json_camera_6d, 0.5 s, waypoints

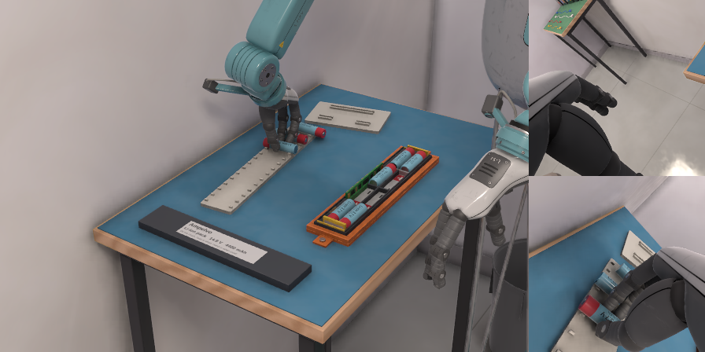R 29 -66 1515, 5 84 53, 50 -48 72, 12, tips 15 32 124, 21 59 125, 4 60 125. L 248 97 1009, 3 86 51, 80 -32 50, 96, tips 15 12 123, 21 -106 124, 4 -106 125. Base. Camera 736, -3 -86 -51
{"right": {"position": [0.029, -0.066, 1.515], "rotation": [-0.864, -0.232, 0.447, 0.502, -0.482, 0.718], "gripper": 0.012, "thumb": [0.015, 0.032, 0.124], "index": [0.021, 0.059, 0.125], "middle": [0.004, 0.060, 0.125]}, "left": {"position": [0.248, 0.097, 1.009], "rotation": [-0.598, -0.389, 0.701, 0.801, -0.324, 0.503], "gripper": 0.096, "thumb": [0.015, 0.012, 0.123], "index": [0.021, -0.106, 0.124], "middle": [0.004, -0.106, 0.125]}, "base": [0.000, 0.000, 0.000]}

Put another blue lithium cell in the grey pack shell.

{"right": {"position": [0.035, -0.092, 1.494], "rotation": [-0.819, -0.266, 0.509, 0.573, -0.451, 0.685], "gripper": 0.000, "thumb": [0.016, 0.043, 0.121], "index": [0.021, 0.051, 0.124], "middle": [0.004, 0.057, 0.124]}, "left": {"position": [0.248, 0.097, 1.009], "rotation": [-0.598, -0.389, 0.701, 0.801, -0.324, 0.503], "gripper": 0.096, "thumb": [0.015, 0.012, 0.123], "index": [0.021, -0.106, 0.124], "middle": [0.004, -0.106, 0.125]}, "base": [0.000, 0.000, 0.000]}
